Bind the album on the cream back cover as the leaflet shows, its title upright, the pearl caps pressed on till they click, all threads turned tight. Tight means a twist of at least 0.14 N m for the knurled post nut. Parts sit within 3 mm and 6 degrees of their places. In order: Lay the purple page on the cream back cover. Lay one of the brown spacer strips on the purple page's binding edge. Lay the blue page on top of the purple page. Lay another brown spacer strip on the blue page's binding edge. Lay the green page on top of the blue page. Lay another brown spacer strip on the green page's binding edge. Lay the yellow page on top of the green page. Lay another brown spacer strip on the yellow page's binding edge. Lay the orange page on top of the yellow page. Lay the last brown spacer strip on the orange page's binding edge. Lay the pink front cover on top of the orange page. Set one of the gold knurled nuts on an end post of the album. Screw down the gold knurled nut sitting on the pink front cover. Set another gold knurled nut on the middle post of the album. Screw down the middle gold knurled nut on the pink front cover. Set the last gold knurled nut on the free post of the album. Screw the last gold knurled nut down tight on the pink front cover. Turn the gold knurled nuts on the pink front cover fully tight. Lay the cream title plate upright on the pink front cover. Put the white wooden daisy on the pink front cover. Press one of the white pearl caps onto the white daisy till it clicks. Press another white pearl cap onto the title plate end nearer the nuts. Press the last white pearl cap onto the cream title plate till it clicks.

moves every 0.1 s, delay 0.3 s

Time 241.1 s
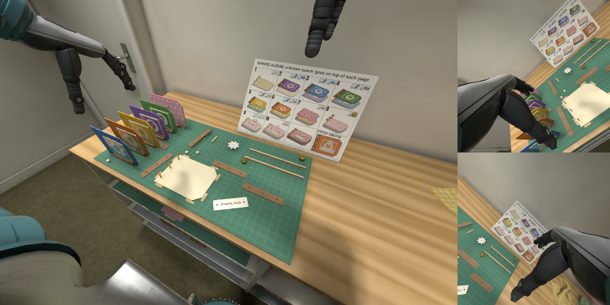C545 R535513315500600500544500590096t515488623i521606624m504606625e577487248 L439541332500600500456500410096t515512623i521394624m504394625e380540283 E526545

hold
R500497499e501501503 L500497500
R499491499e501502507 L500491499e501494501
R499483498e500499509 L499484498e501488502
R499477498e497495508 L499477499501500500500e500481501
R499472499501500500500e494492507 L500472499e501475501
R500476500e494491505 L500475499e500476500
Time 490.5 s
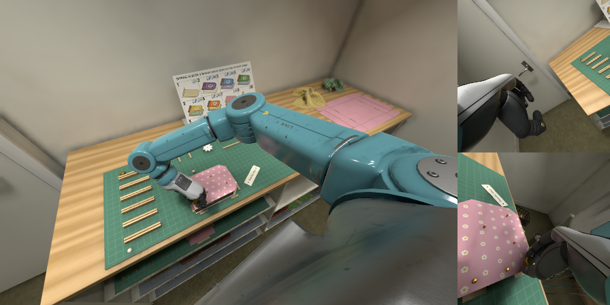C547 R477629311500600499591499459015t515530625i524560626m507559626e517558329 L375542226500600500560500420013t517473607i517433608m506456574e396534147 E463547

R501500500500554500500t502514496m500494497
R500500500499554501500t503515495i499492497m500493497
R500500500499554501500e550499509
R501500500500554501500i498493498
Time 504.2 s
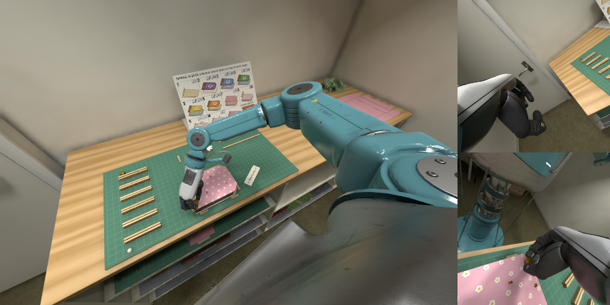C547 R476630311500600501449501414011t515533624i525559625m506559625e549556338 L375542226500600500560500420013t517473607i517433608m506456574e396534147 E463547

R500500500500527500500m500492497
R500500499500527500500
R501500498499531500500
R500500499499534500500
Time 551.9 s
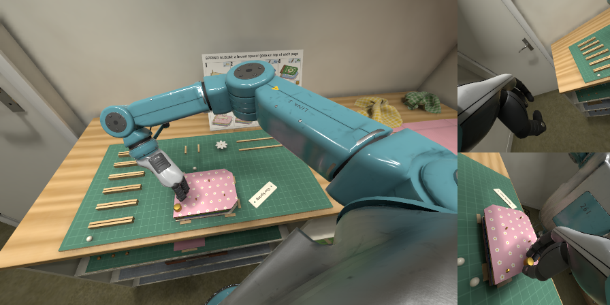C547 R469604307500600500572500431017t515529625i524560626m506560625e516541328 L381542218500600500560500420013t517473607i517433608m506456574e411522134 E463547

R500501500500530500500t501514496i499495497m499494497
R500501501500546500500t502512497i499495498e534500516
R500500500500553501500
R500499500500554501500t502512497i499494499m500494498e546496515
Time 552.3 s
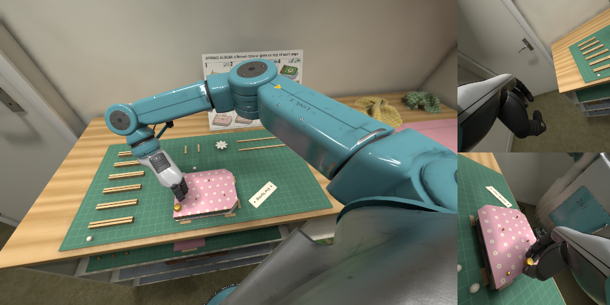C547 R469604307500600500563500423014t515529625i524558626m507559626e518541329 L381542219500600500560500420013t517473607i517433608m506456574e411522134 E463547

R500500501499554500500t502513496i498493498
R501500501499554501500t502515495i498492497m500493497e547488509
R501500500499552501500
R500500501500549501500t503514496m500492496e530476501
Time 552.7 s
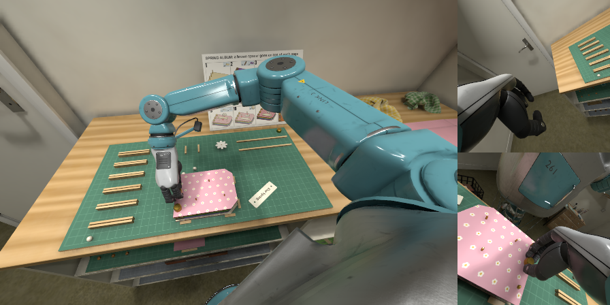C547 R469604307500600501496501400012t514531624i524558625m506558625e534541336 L381542219500600500560500420013t517473607i517433608m506456574e411522134 E463547

R500500500500540501500e515468497
R501499500500530501500
R501500500500524500500e495467493
R501500500500522500500
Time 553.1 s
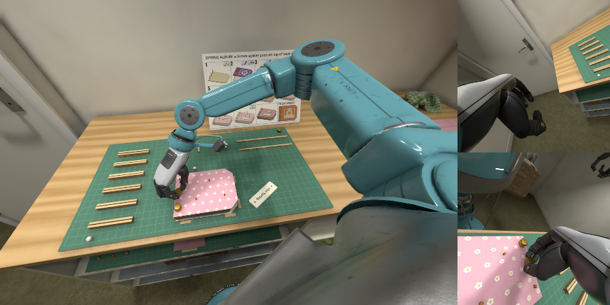C548 R469604307501600500428501431011t515532624i524558625m506558625e550533338 L381542218500600500560500420013t517473607i517433608m506456574e411522134 E463547

R501500499499522500500e500489497 Le500500500
R501500498499526500500e511520505
R501500499500531500500e515539509
R500500501500535500500e508541507
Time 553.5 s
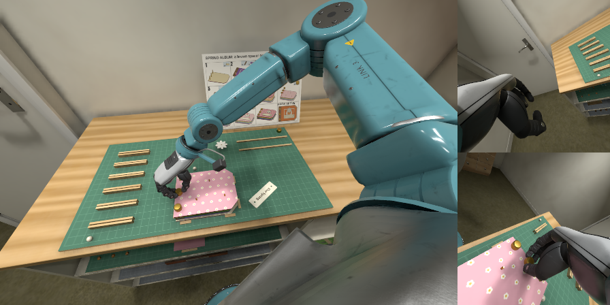C547 R469604307500600501407500464011t515532624i524558625m506558625e550520335 L381542219500600500560500420013t517473607i517433608m506456574e411522134 E463547

R500500501500541500500
R500500501500549500500
R500500500500554500500e459516497
R500500500500555500500
